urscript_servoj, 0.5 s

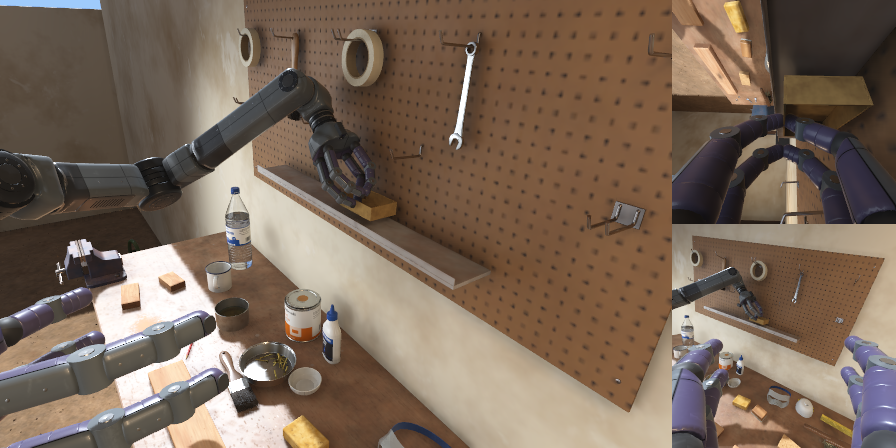R joints 20 18 10 119 -91 78 -141, 567 -93 606, 40 91 -7, 89 -37 25, 151, tips 22 -87 176, 22 87 176, -22 87 176, -22 -87 176. L joints 28 68 8 90 100 -89 -127, 664 531 514, 53 -53 -67, 70 71 -1, 0, tips 22 7 175, 22 -8 175, -22 -7 174, -22 6 174. Torso joints 852. Camera 778 -335 834, -17 90 -41, 98 19 2
servoj([0.3481, 0.3195, 0.1741, 2.0695, -1.5796, 1.3588, -2.4685]) # right
rq_move(0) # right
set_thumb([0.022, -0.087, 0.176]) # right
set_index([0.022, 0.087, 0.176]) # right
set_middle([-0.022, 0.087, 0.176]) # right
set_ring([-0.022, -0.087, 0.176]) # right
servoj([0.4896, 1.1899, 0.1451, 1.5768, 1.7516, -1.5607, -2.2144]) # left
rq_move(255) # left
set_thumb([0.022, 0.007, 0.175]) # left
set_index([0.022, -0.008, 0.175]) # left
set_middle([-0.022, -0.007, 0.174]) # left
set_ring([-0.022, 0.006, 0.174]) # left
set_torso([0.852])

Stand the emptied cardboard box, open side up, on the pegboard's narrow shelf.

servoj([0.4179, 1.1692, 0.1839, 1.5881, 1.7322, -1.5346, -2.2378]) # left
set_thumb([0.022, -0.014, 0.163]) # left
set_index([0.022, 0.024, 0.156]) # left
set_middle([-0.022, 0.023, 0.156]) # left
set_ring([-0.022, -0.024, 0.156]) # left
